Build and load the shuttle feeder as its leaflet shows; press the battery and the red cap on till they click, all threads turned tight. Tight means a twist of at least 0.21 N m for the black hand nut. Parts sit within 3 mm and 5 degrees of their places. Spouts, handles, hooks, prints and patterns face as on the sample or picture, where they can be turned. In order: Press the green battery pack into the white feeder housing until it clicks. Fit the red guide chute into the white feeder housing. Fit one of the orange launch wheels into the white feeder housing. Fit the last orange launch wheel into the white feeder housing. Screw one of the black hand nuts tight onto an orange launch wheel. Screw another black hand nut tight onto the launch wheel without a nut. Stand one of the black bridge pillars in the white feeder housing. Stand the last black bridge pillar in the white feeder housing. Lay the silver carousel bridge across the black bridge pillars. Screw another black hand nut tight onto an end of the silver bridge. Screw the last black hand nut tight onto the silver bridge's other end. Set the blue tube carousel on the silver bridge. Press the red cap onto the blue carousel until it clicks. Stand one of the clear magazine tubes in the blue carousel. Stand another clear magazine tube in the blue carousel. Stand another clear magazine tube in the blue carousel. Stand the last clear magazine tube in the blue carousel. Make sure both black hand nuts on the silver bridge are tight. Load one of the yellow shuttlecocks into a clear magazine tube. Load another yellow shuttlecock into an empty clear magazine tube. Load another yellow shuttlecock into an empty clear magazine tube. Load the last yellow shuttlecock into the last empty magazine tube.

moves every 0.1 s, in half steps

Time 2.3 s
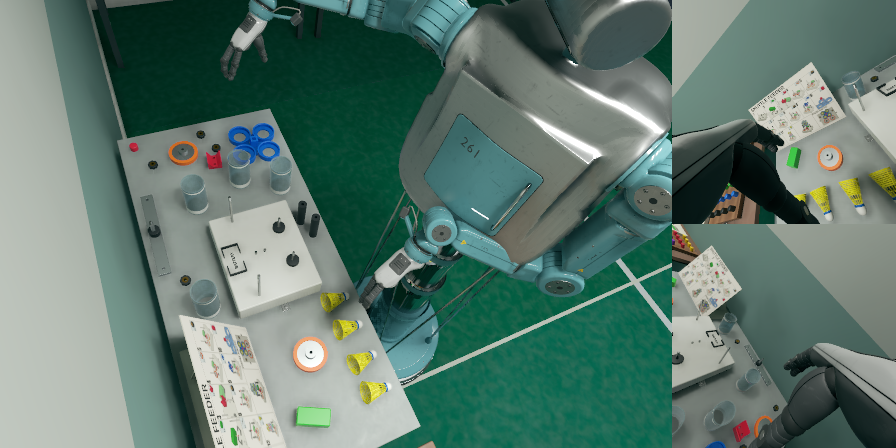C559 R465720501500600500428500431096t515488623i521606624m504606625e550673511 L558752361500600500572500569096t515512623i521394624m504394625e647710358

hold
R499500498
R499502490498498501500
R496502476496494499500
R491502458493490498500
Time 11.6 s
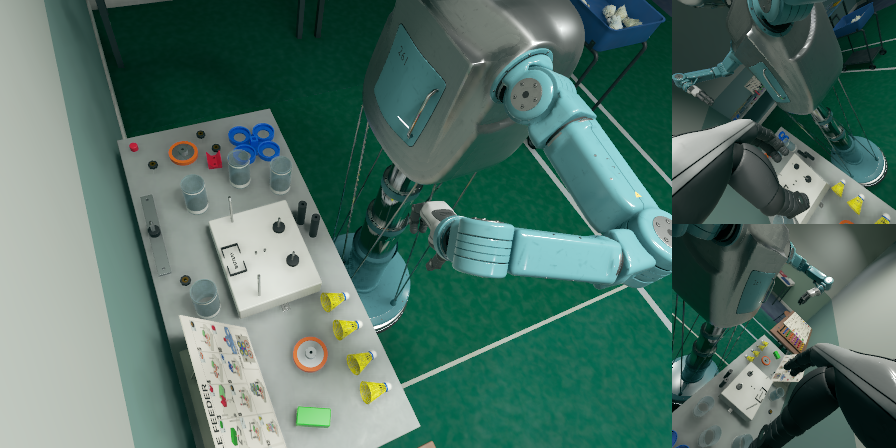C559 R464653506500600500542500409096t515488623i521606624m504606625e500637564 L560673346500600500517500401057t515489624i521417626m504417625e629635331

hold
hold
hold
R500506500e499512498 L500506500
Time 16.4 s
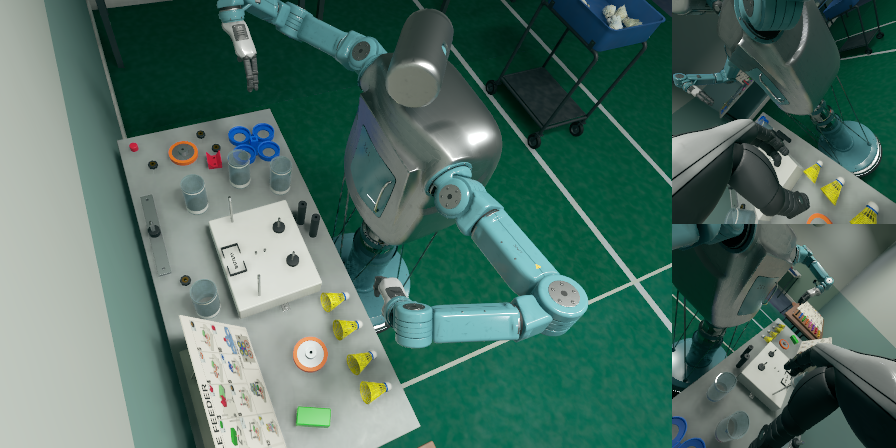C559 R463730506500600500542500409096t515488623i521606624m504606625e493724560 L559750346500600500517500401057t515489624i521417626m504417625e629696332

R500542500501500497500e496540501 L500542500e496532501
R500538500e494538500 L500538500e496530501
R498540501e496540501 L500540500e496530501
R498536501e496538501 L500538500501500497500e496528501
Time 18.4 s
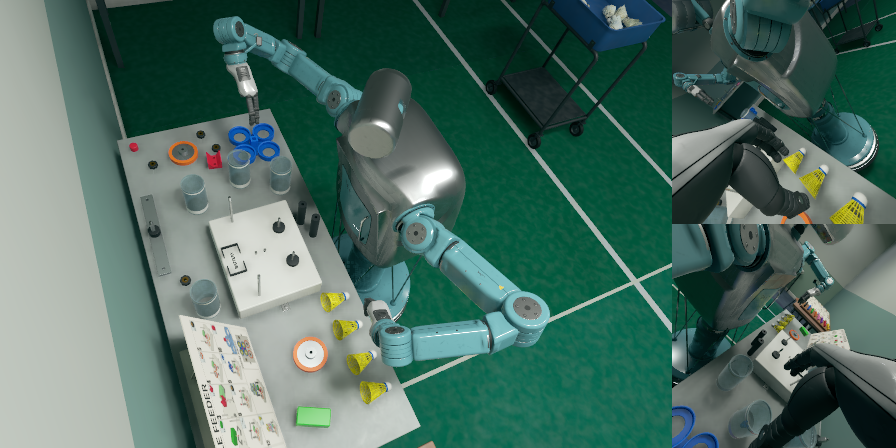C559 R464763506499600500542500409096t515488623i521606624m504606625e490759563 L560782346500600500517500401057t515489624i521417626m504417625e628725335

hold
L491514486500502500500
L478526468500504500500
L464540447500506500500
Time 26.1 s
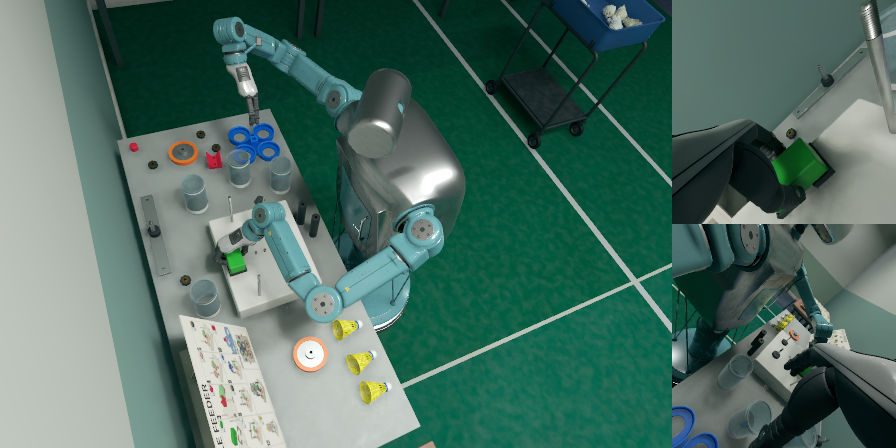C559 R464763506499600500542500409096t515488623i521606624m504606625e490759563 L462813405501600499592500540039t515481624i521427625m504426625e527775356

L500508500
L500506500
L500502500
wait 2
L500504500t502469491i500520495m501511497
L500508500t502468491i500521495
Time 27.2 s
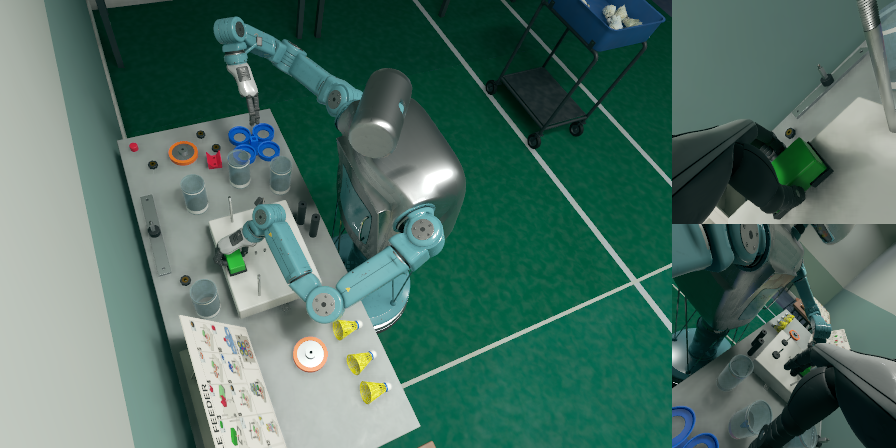C559 R464763506499600500542500409096t515488623i521606624m504606625e491759563 L462814405500600499592501540039t515481624i522428625m504427625e528776356

L502528499
L502532499
L502536499
L502538499
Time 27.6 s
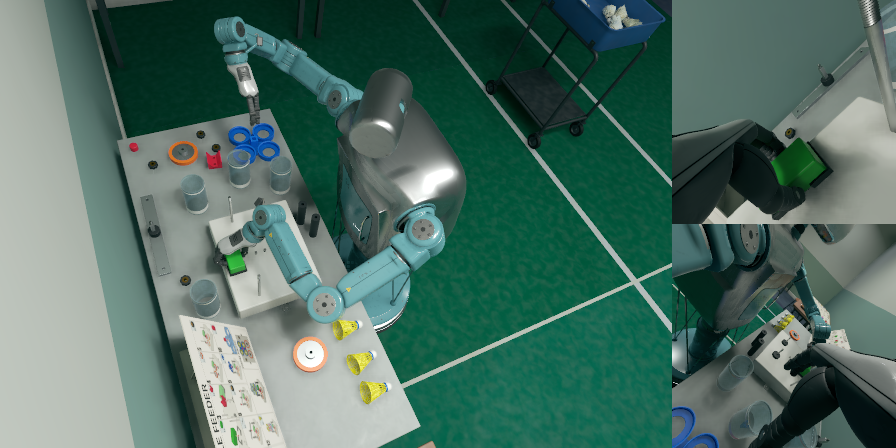C559 R464763506499600500542500409096t515488623i521606624m504606625e491759563 L461815405499600499591501540039t514482624i521429625m504428624e528777356

L503542501
L504544501
L504542499
L504544499
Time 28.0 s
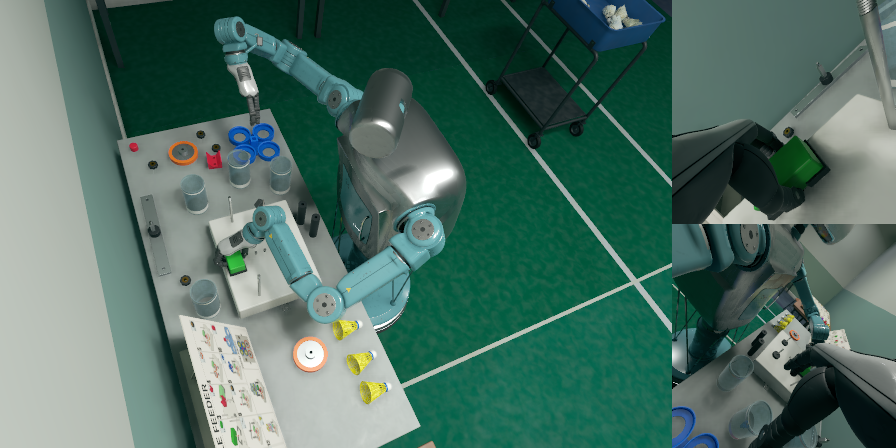C559 R464763506499600500542500409096t515488623i521606624m504606625e490759563 L461817405499600499592501540039t513482624i522429625m504428624e528778357

hold
L497500499500500500500
hold
R497500499
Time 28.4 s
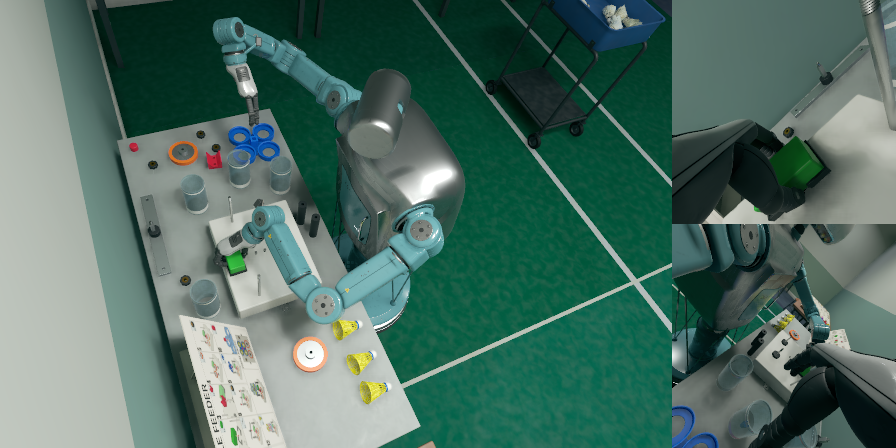C559 R464763506499600500542500409096t515488623i521606624m504606625e490759563 L461817405499600499591501540039t513483624i522429625m504428625e528778357

hold
hold
hold
R494512500500492500500t500504501i500497501m500496500e501492502 Lt503477495i499513497m500506498
R485524501500484500500t500509501i500491501m500491500e501488504 L497502499t501495500i500503500m500502500
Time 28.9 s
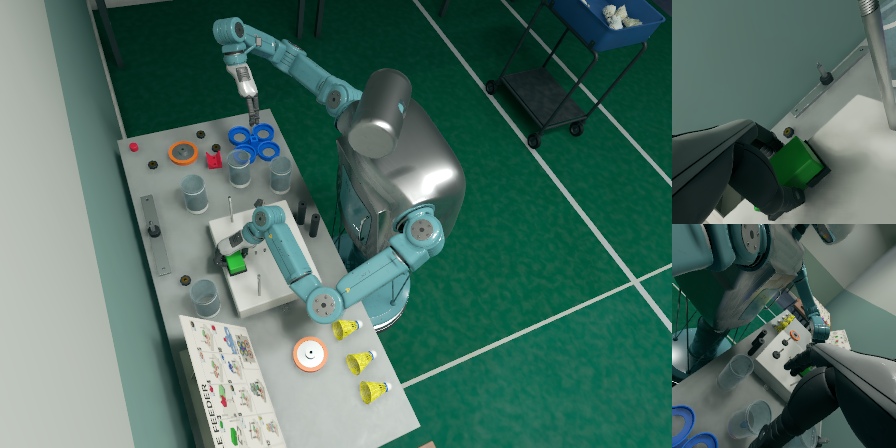C559 R463764506499600500544500410096t515489623i521605624m504606625e491759563 L461817405499600499591501540039t513483624i522429625m504428625e528778357

R474536503500476500500t500510501i500489501m500488500e492492494 L497500499t500501500i500499500m500499500
R463546503500468500500t500513500i500488500m500488500e479504482 L497496499t500501500i500499500m500499500
R458550502500462500500t500512500i500489500m500488500e468512471 L498480501t500501500i500498500m500498500
R455550504500462500500t500502500i500500499m500499500e465508468 L500460500500502500500t500501500i500497500m500497500
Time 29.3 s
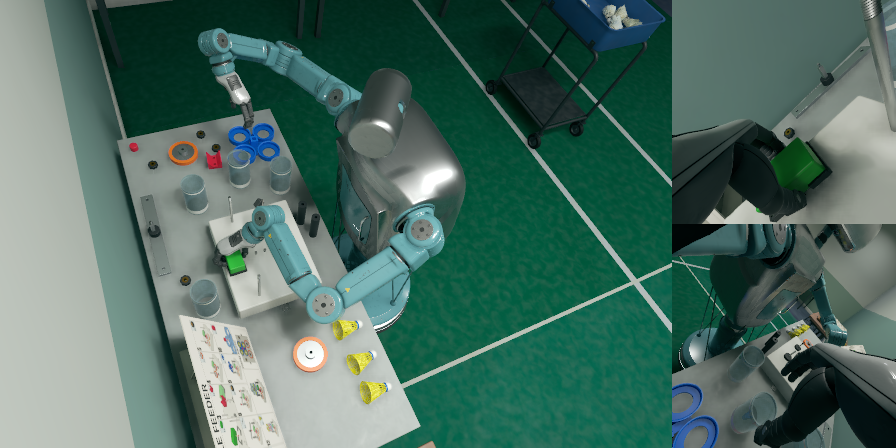C559 R457771506500600500560500420075t515502624i521592626m504592625e487759559 L461816405499600499591501540044t513486624i522428625m504427625e528777356

R453546504500462500500t500516500i500490500m500494500e466488472 L502442499500510500500t501504499i500493500m500493500
R451546505501462502500t500503500i500498500m500498500e468470475 L503434497500520500500t501499500i500498500m500498500
R453548504501462502500t500503500i500495500m500495500e470464475 L509432490500530500500t501498500
R455550504500462500500t501510499i500492500m500495500e468462471 L514434485500536500500t501496500
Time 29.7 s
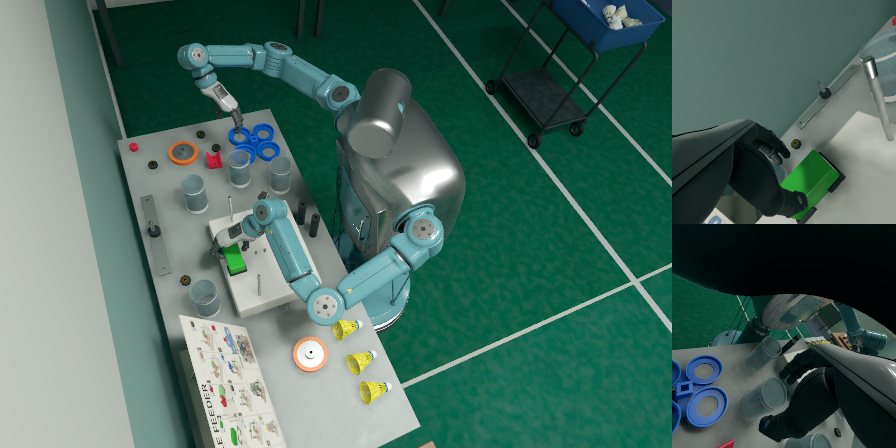C559 R446783507500600499582499443060t515511625i521585625m504587625e480755553 L462801404498600499596502527048t514487624i522424625m504423625e528770352

R456552503501460502500t502529494i499480497m500489498e466470465 L519438476501536497500t501497500
R459554504501460502500t500498500i500501500m500499500e467480461 L526444472501536497500t501497500
R465558504503460501500e471488460 L532448465500538500500i499500500
R470560504503462501500e472496459 L535454462500538500500
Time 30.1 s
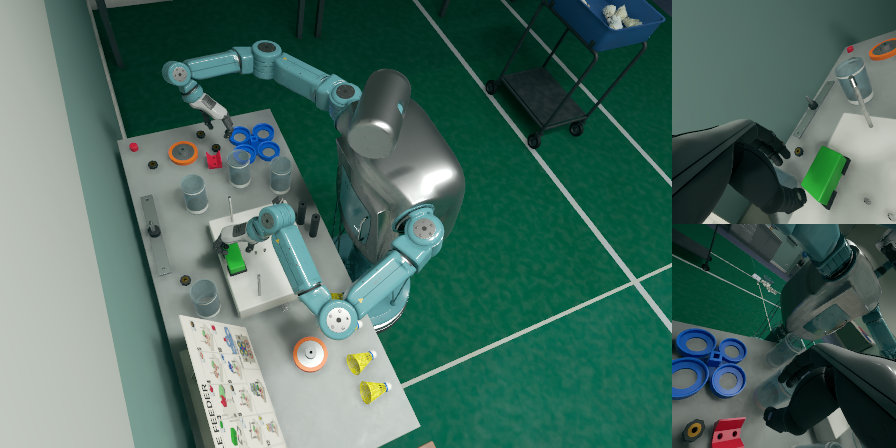C559 R438793508500600499594499466041t516523624i521576625m504581625e473750545 L466790399499600500600501503045t515484624i522424625m504424625e534764342

R475562502501462502500e475506460 L538460457499536498500
R479564501500460500500e479514461 L539466454499536498500
R484566502500460500500 L543470453502538499500
R487566500501462502500 L544476452502538499500
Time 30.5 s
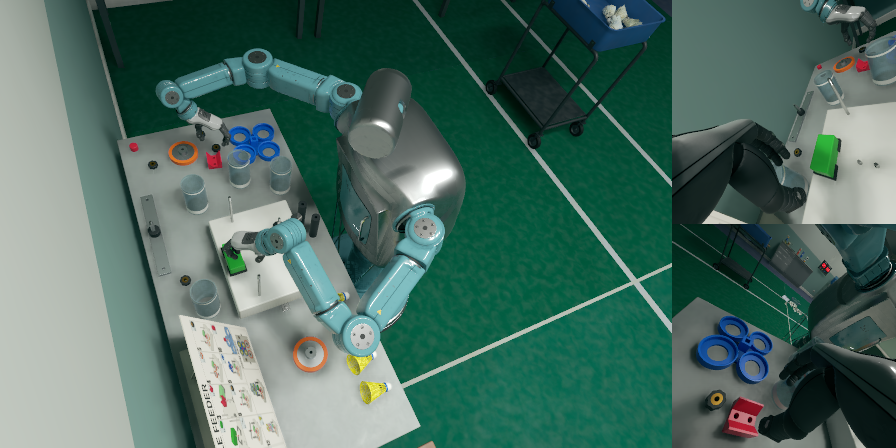C559 R433806509501600500600499495058t515511625i521583625m504584625e468753536 L475781390499600499597501475044t515483624i521424625m504424625e545760332

R491564499501464502500 L544480452499536498500
R496560501500466500500 L544482450499536498500
R498548501500472500500 L546484450499538498500
R499534498501480502500 L548488449500538500500
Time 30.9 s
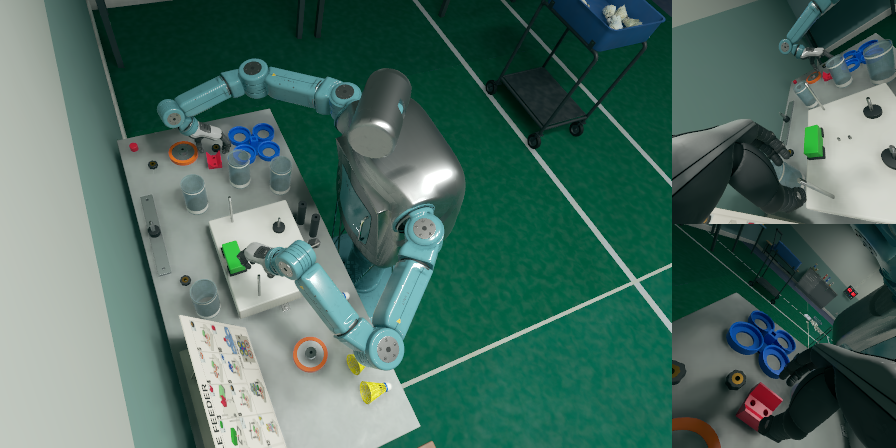C559 R431821509501600500597499523058t515510625i521583625m504584625e466758531 L486777378499600500585501447044t515483624i521424625m504424625e558759325

R500518500501488502500 L548490449500536500500
R500506500500496500500 L545494448499536498500
L545496448499538498500
L548500449499538498500
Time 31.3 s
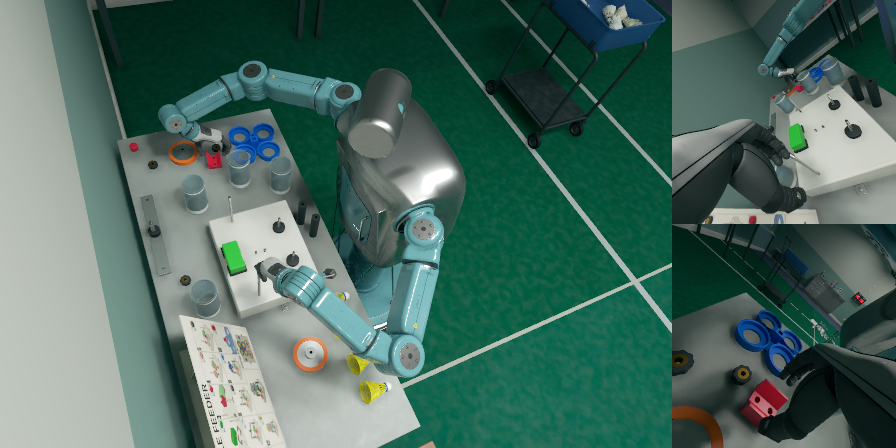C559 R431823509500600500596500528058t515510625i521583625m504584625e466758531 L496775367499600500567501425044t515483624i521424625m504424625e569758321

L548502449499538498500
L547506447500538500500
L545510448500536500500
R500500500 L546514450497536499500
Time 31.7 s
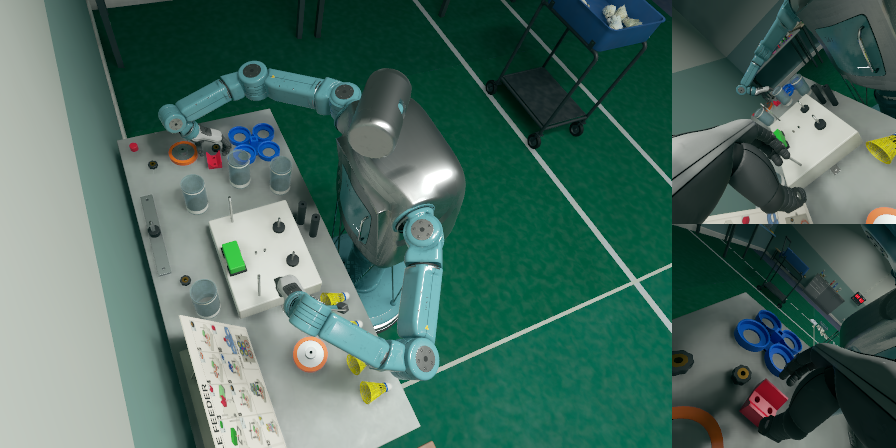C559 R431823509500600500596500528058t515510625i521583625m504584625e466758531 L506776355499600501544501410044t515483624i521424625m504424625e577758320

L543520455497536499500
L538526459499534498500
L526528472499528498500e515500499
L514524485500518500500
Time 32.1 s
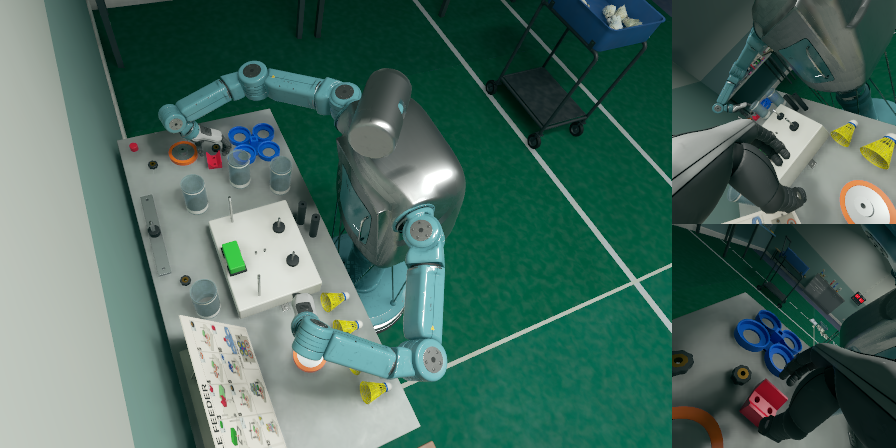C559 R431823509500600500596500528058t515510625i521583625m504584625e466758531 L514781347500600500520500402044t515483624i521424625m504424625e581759320

L506514494500510500500
hold
hold
hold
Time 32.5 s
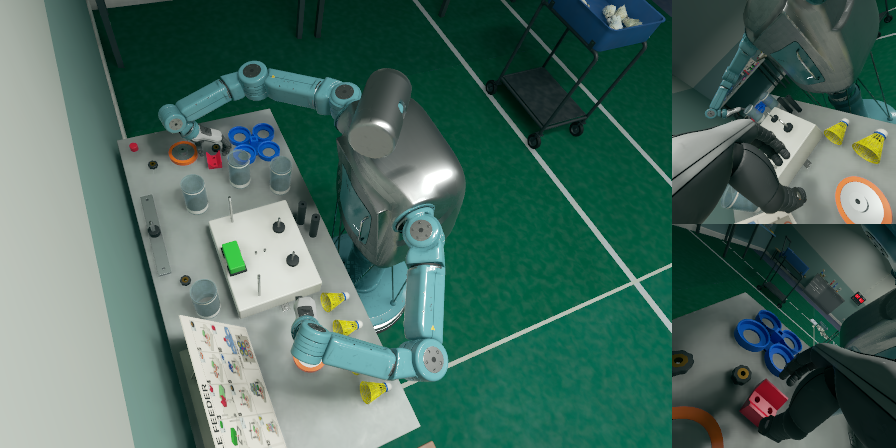C559 R431823509500600500596500528058t515510625i521583625m504584625e466758531 L515783346500600500516500401044t515483624i521424625m504424625e581759320

R502510499
R502522499500498500500
R502530499
R502532499t500504500i500497500m500497500
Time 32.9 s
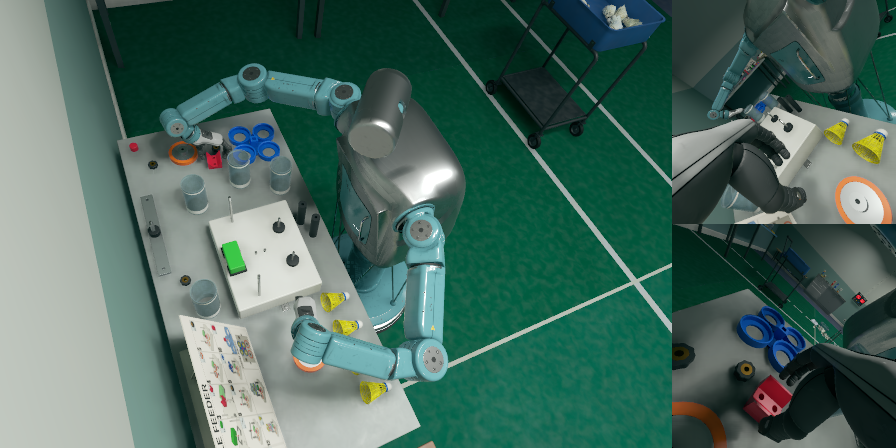C559 R431828509500600500596500529058t515510625i521583625m504584625e466760530 L515783346500600500516500401044t515483624i521424625m504424625e581759320

R500528500t500506500i500495500m500495500
R498520501t500506500i500495500m500495500
R500510500t500504500i500495500m500495500
Rt500504500i500495500m500495500
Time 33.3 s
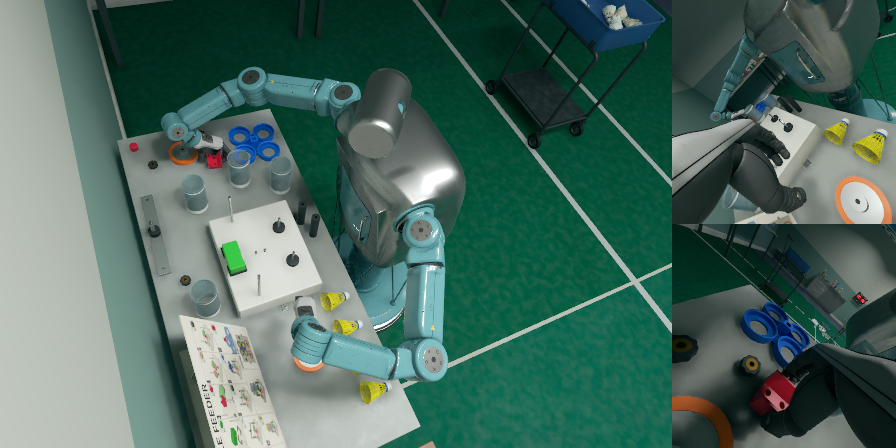C559 R431832509500600500596500529047t515516625i521578625m504578625e466762528 L515783346500600500516500401044t515483624i521424625m504424625e581759320

Rt500504500i500495500m500495500
Rt500500499i500499500m500499500
Rt500507499i500497499m500499499
Rt501513498i500493499m500497499
R500496500t501517497i500491498m500495498
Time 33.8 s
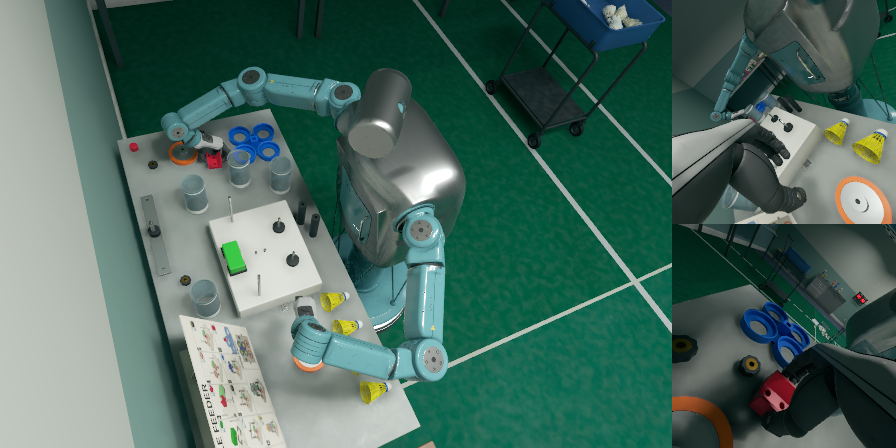C559 R431832509500600500596500529044t515517624i521576625m504576625e466762528 L515783346500600500516500401044t515483624i521424625m504424625e581759320

R500480500m500495499
R500458500t501516497i500489498m500493498
R502428499500506500500m500494499e501464521
R503404497500514500500e500450523
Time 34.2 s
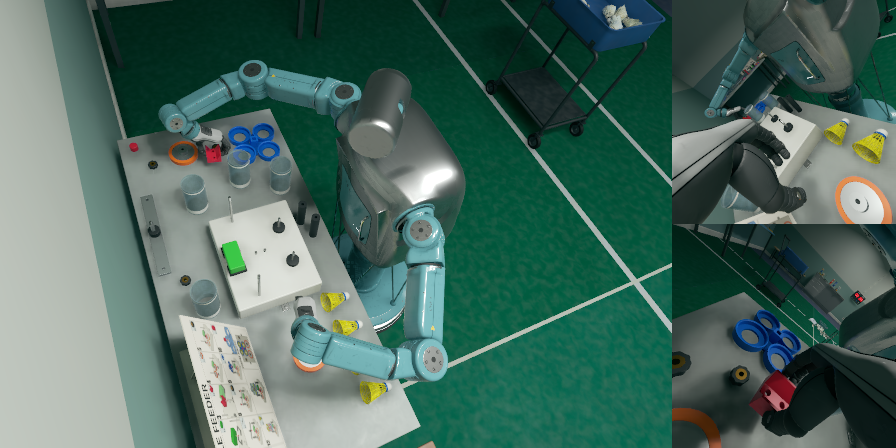C559 R431823508500600500596500527043t515518624i521576625m504576625e467758531 L515783346500600500516500401044t515483624i521424625m504424625e581759320

R506394487500522500500e501442521
R512394479500528500500e502438516
R518396466499532498500e504438511
R524402453499532498500e505448507
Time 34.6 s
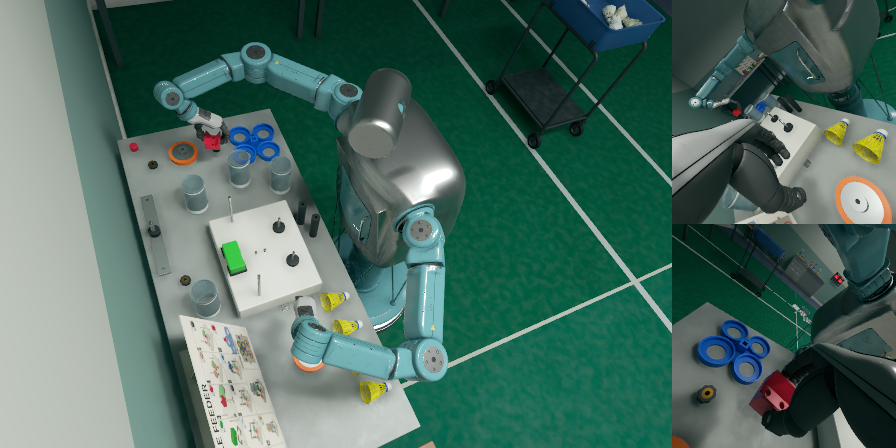C559 R434797503500600500600500505043t515518624i522576625m504576625e467745535 L515783346500600500516500401044t515483624i521424625m504424625e581759320

R530412442500530500500e504460505
R535422432500530500500e503470501
R541432424499532498500e501478497
R544442416499532498500e500482494
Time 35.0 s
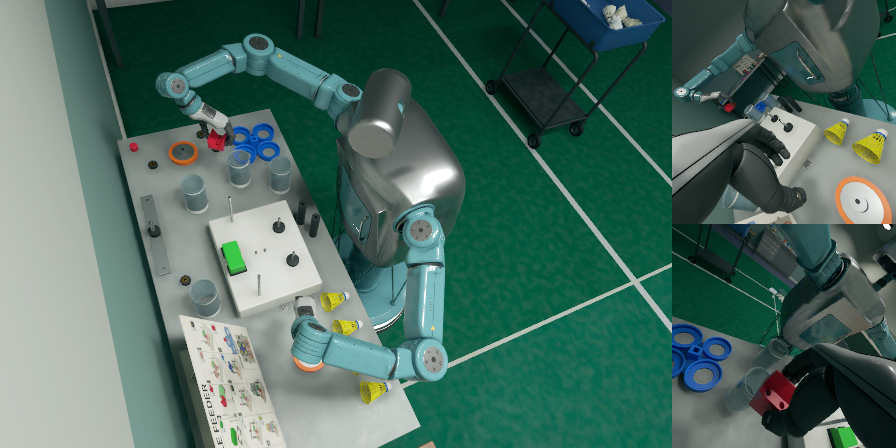C559 R442781488500600501598500482043t515518624i522576625m504576625e468738536 L515783346500600500516500401044t515483624i521424625m504424625e581759320

R546454409499532498500e498480488
R548462404497532499500e497480486
R550474401498532501500 L500500500
R550482401500532500500
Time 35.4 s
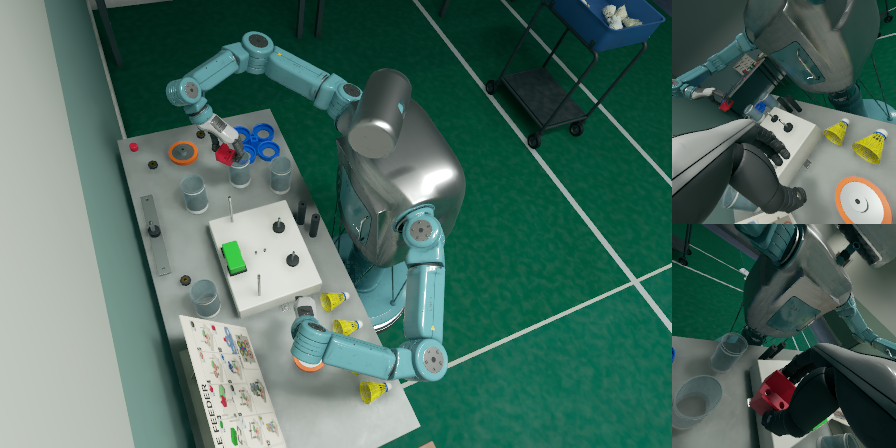C559 R452774470499600501592501462043t515518624i522576625m504576625e467734532 L515783346500600500516500401044t515483624i521424625m504424625e581759320

R551490401497530499500
R551498399497530499500e492490471
R551508399498532501500e491484463
R551516399498532501500e490490459
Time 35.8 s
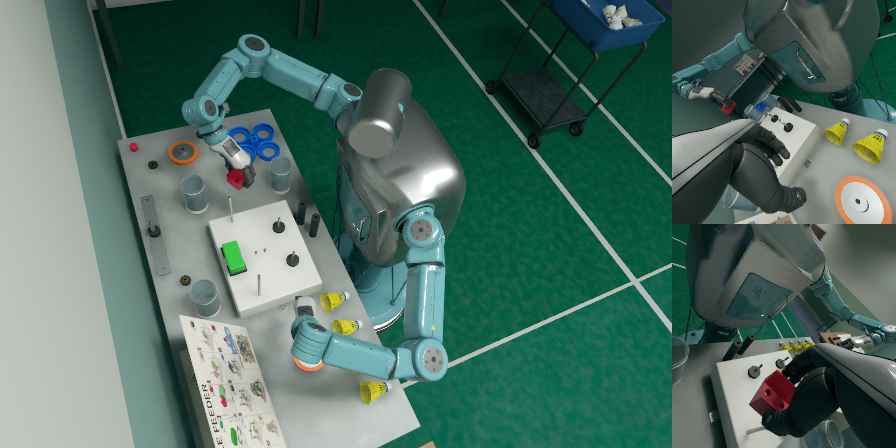C559 R463773449500600501581501442043t515518624i522576625m504576625e465731525 L515783346500600500516500401044t515483624i521424625m504424625e581759320

R551526401498532501500e488498455
R548536402498532501500e489498453
R547546407498532501500e490496444
R545556412498530501500e492500441
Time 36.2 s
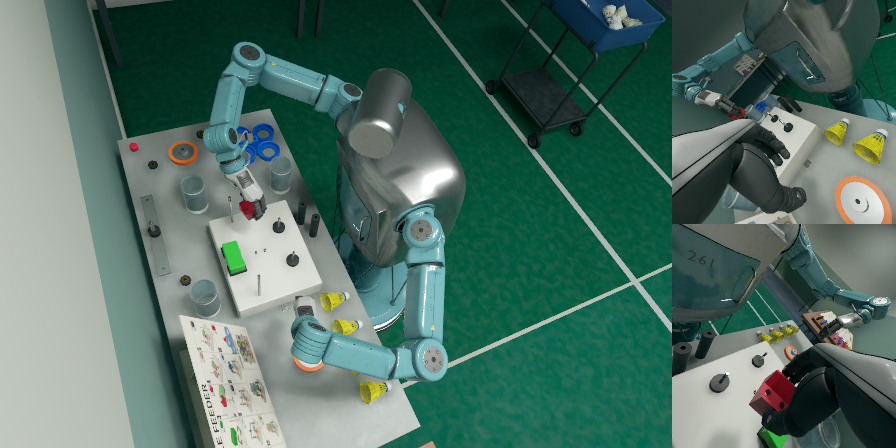C559 R475781426500600501563501422043t515518624i522576625m504576625e463729514 L515783346500600500516500401044t515483624i521424625m504424625e581759320

R540572422498530501500e493506445
R531584433496530501500e494510449
R522596456496528501500e495518457
R512600474498524501500e496522470
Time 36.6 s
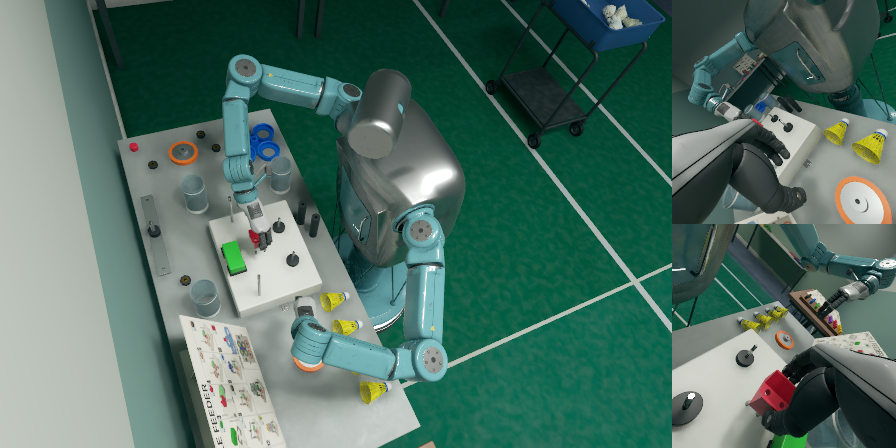C559 R481797415500600501547501412043t515518624i522576625m504576625e461731503 L515783346500600500516500401044t515483624i521424625m504424625e581759320

R506582487498514501500e496524478
R502558495e497522486
R499530498
R498512501
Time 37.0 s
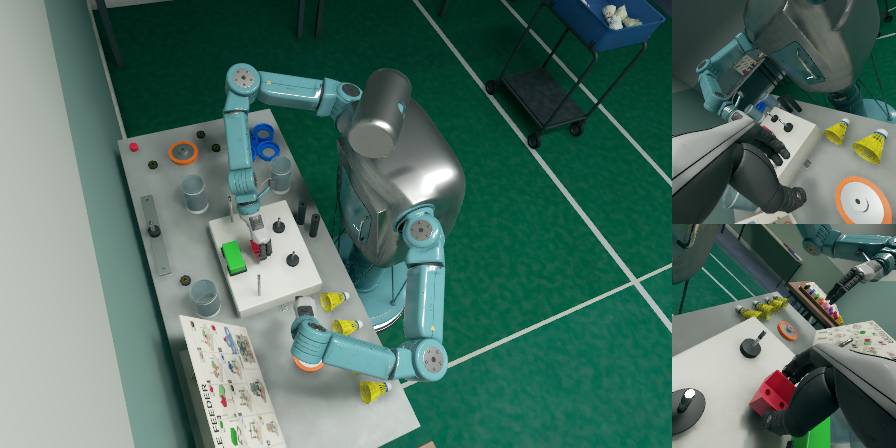C559 R482810413500600501541501409043t515518624i522576625m504576625e461735500 L515783346500600500516500401044t515483624i521424625m504424625e581759320

hold
hold
hold
R501502502498500501500
R499506503499498503500
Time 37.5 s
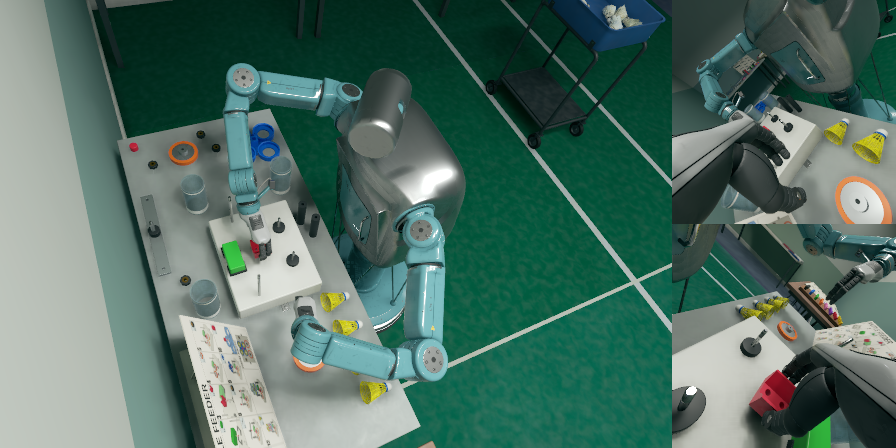C559 R482810413499600500541500409043t515518624i522576625m504576625e461736500 L515783346500600500516500401044t515483624i521424625m504424625e581759320

R499508503
R500510500
R500510500
R500510500
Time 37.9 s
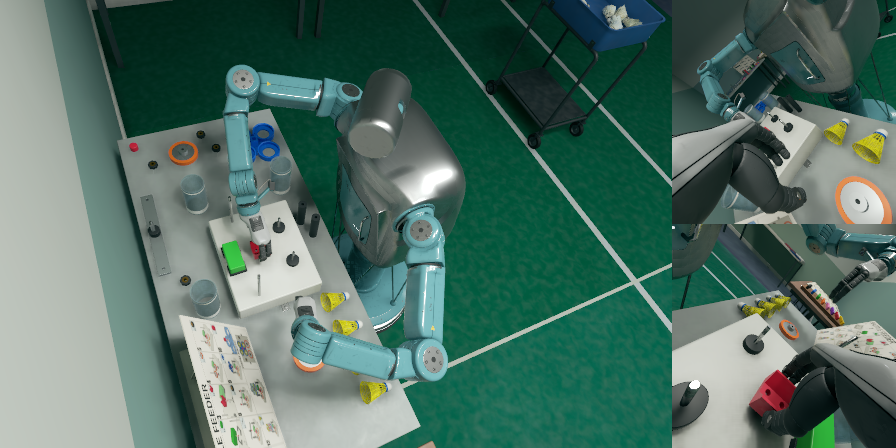C559 R481812413499600500542500409043t515518624i522576625m504576625e461737500 L515783346500600500516500401044t515483624i521424625m504424625e581759320

R500510500
R500508500
R500508500
R500508500
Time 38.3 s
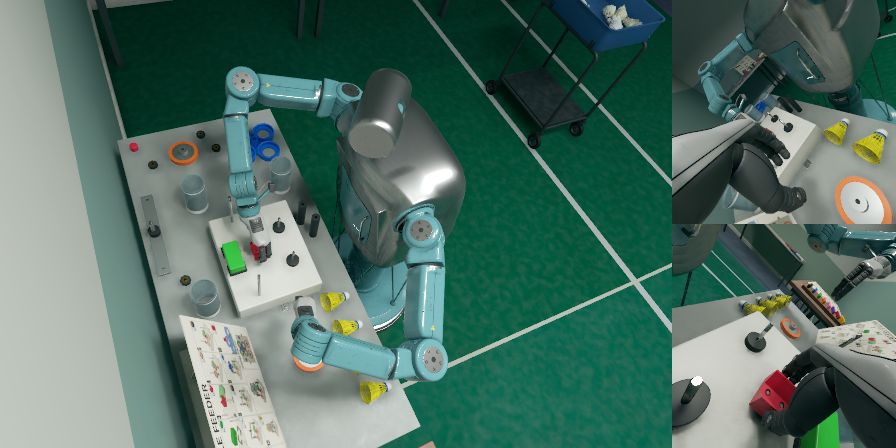C559 R481814413499600500542500409043t515518624i522576625m504576625e461738499 L515783346500600500516500401044t515483624i521424625m504424625e581759320

hold
R501504502
hold
R500504500500500500500
Rt501512498i499492499m500495499 L500502500
R500502500t500504500i500497500m500498500 L503518497
R501500502t500499500i500501500m500501500 L509538495
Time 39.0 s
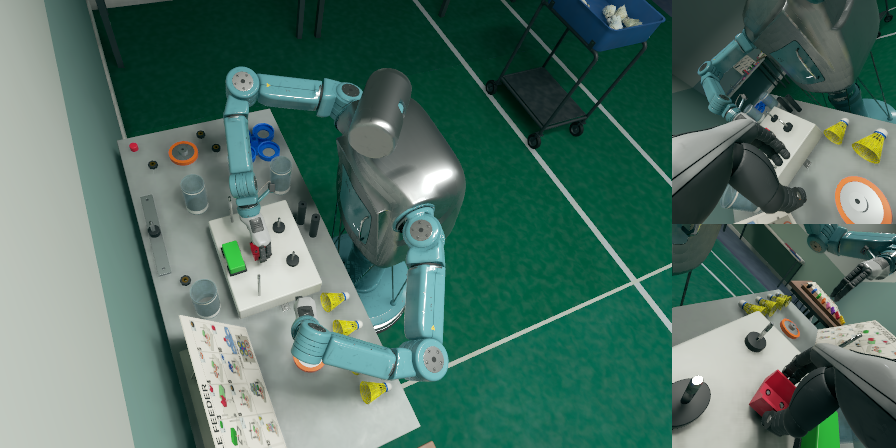C559 R481814413499600499542500409044t515517624i521576625m504576625e461738500 L516784346500600500516500401044t515483624i521424625m504424625e582759320

R501498502t500499500i500501500m500502500 L514562491
R500494500t500499500i500502500m500502500 L517582489
R500478500t500498500i500502500m500502500 L521596488498498501500
R499456503500502500500t500494500i500506500m500505500 L523598487
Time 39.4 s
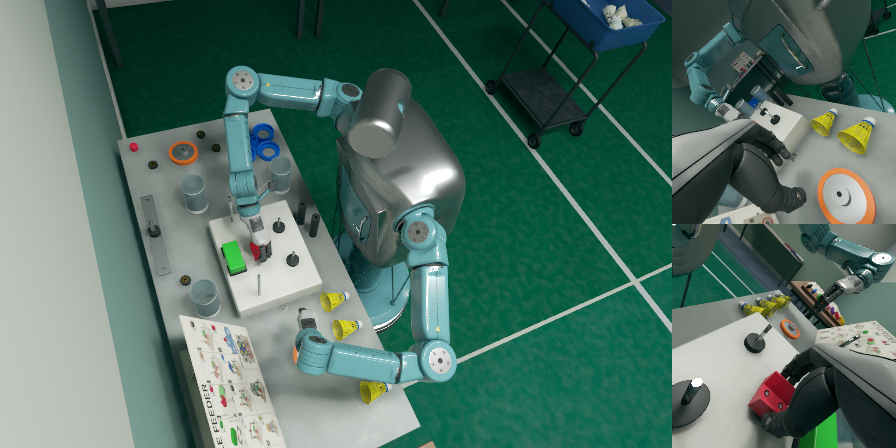C559 R481812413499600500542500409048t515515624i521578625m504578625e461737500 L519801344500600500517500401044t515483624i521424625m504424625e589762320

R495432515500510500500m500505500e507454525 L523596487
R487416530500518500500t500503500i500497500m500497500e512436547 L521592488
R478416552500526500500t500507500i500496500m500497500 L514572493
R471428574499528498500t500503500i500498500m500498500 L508548497
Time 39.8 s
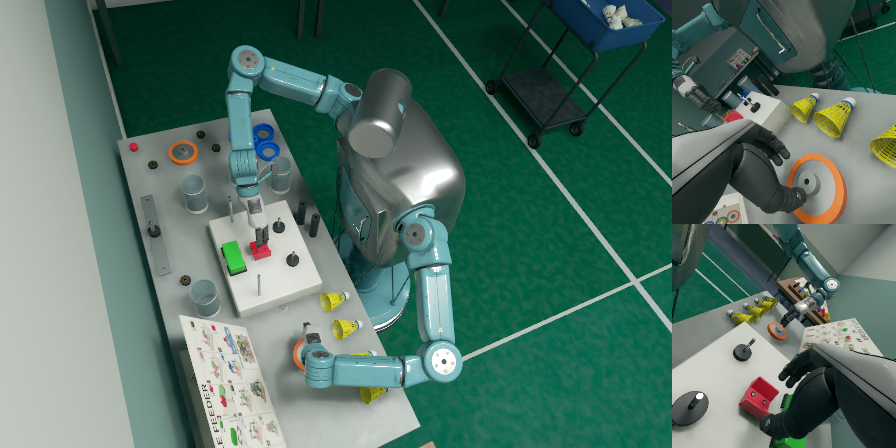C559 R479796420498600499530500405049t515515624i521579625m504579625e463725510 L523820341500600500517500401044t515483624i521424625m504424625e594766321

R466442589501528497500t500501500i500499500m500499500 L504524499
R464452594502530499500t500506499i500495499m500497499e536482606
R462458595502530499500t500501500i500498500m500498500e543492608 L500500500
R460464597500528500500t500504500i500498500m500498500e548508604
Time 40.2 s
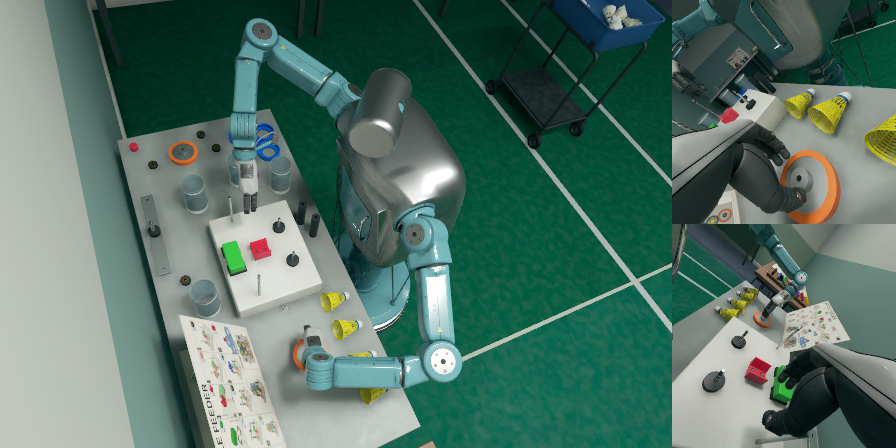C559 R471784440499600499509500400042t515519624i521576625m504577625e471722534 L524823341500600500517500401044t515483624i521424625m504424625e594766322

R459472600501528497500t500498500i500501500e551524601
R458474602502528499500e557528594
R459482604502528499500t500498500
R458488602502530499500
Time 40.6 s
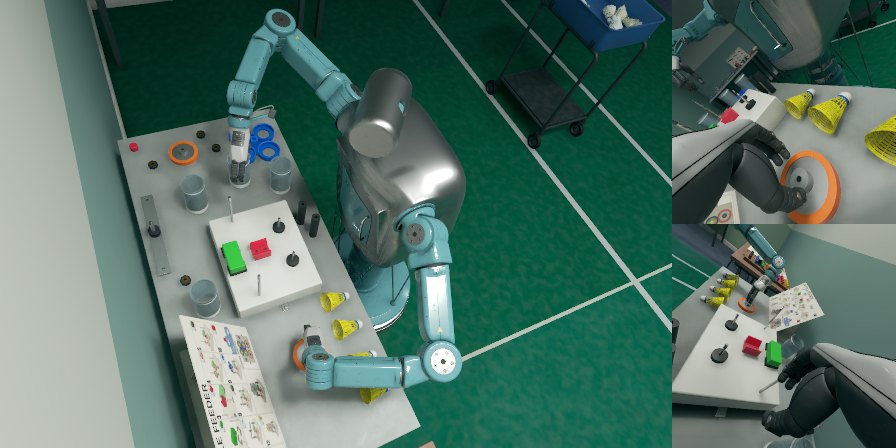C559 R462779462499600499487499401044t515518624i521577625m504576625e483729555 L524823341500600500517500401044t515483624i521424625m504424625e594766322

R457498600502530499500
R462506595502526499500
R470518570502520499500i500500501
R481526543503516501500
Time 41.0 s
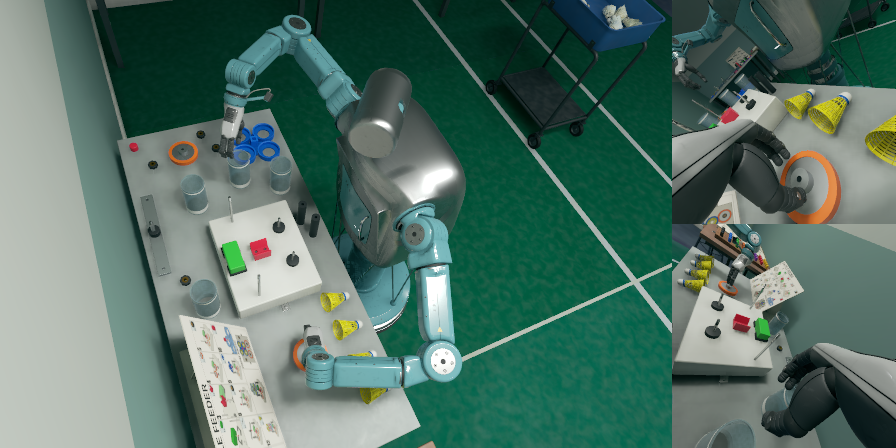C559 R455780481500600499469499405044t515517624i521577625m504576625e494740567 L524823341500600500517500401044t515483624i521424625m504424625e594766322

R492520518
R498508505500502500500
hold
R500500500
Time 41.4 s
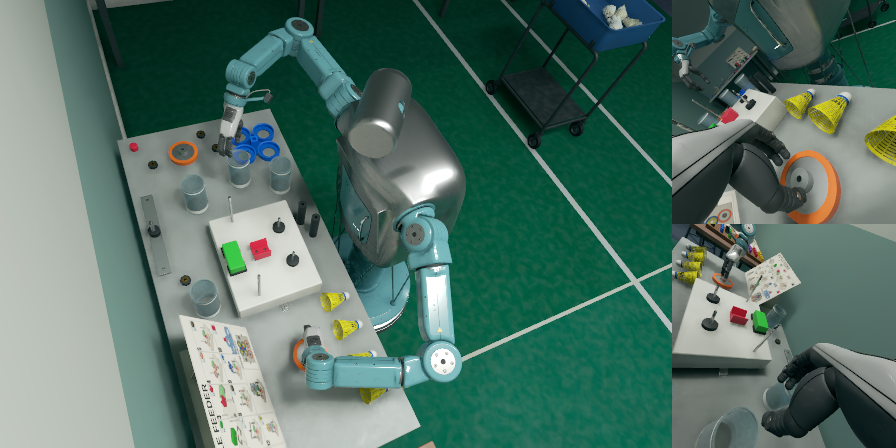C559 R453783483500600499465500406044t515517624i521577626m504576625e496742568 L524823341500600500517500401044t515483624i521424625m504424625e594766322

L500502500
L500516500
L500532500501500497500t500498500i500502500m500503500
L500536500t500495500i500504500m500505500
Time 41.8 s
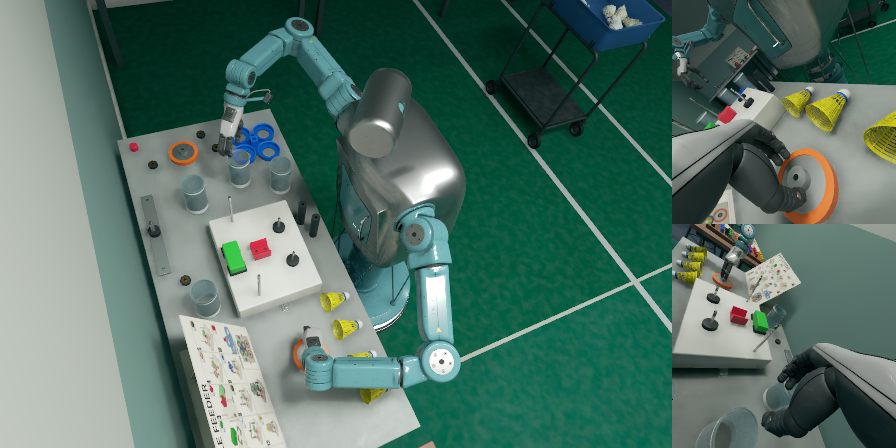C559 R453783483500600500465500406044t515517624i521577626m504576625e496742568 L524826341500600500517500401043t515483624i521425625m504424625e593768322

L500530500i500504500
L500516500t500496500i500504500m500505500
L500506500t500496500i500504500m500505500
Li500504500m500505500
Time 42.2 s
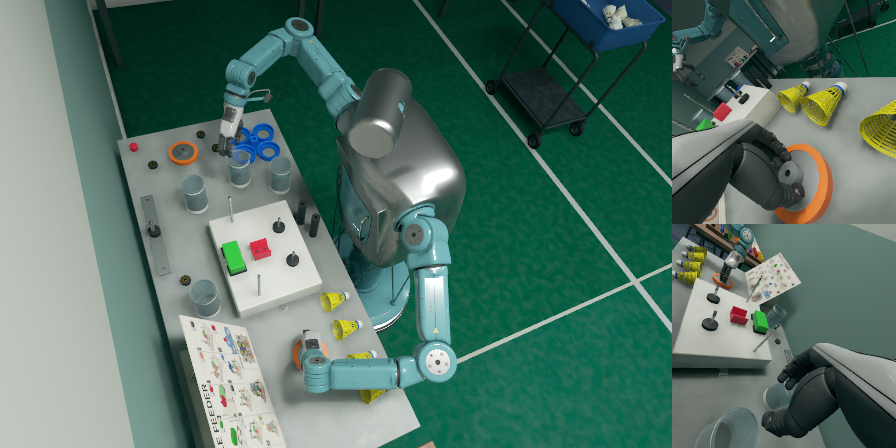C559 R453783483500600500465500406044t515517624i521577626m504576625e496742568 L524831341501600500517500401032t515477624i521430625m504431625e593770323

Lt500496500i500504500m500505500
Lt500499500i500504500m500505500
Lt500501500i500504500m500505500
Li500504500m501500500
Lt500494499i500501500m500501499
